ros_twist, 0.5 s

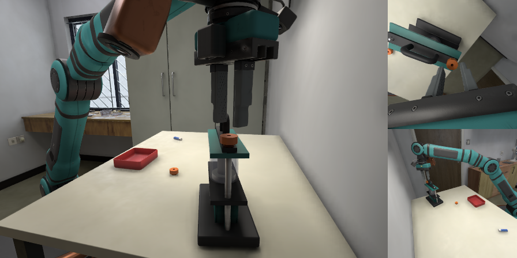R 904 -283 1046, -1 0 -100, 82 -57 -1, 31. Camera 961 -565 1090, -36 91 -22, 93 36 -2

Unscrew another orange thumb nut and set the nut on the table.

twist: {linear: {x: -0.001, y: 0.001, z: -0.034}, angular: {x: -0.02, y: -0.01, z: -0.02}}
gripper: {position: 0.031}
